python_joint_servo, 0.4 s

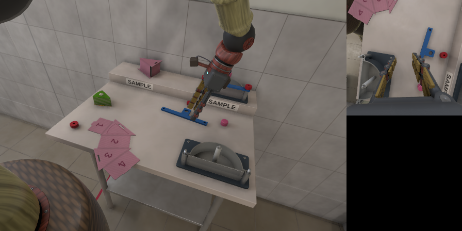R joints 14 37 2 98 15 54 37, 600 -86 113, -13 24 -96, 88 48 0, 50. Torso joints 256. Camera 111 -290 515, 66 39 -64, 57 -82 8
arm.servo_j([0.250, 0.653, 0.034, 1.717, 0.257, 0.939, 0.641])
arm.gripper.move(0.050)
torso.move(0.256)

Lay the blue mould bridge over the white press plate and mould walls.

arm.servo_j([0.128, 0.705, 0.033, 1.631, 0.101, 0.921, 0.378])
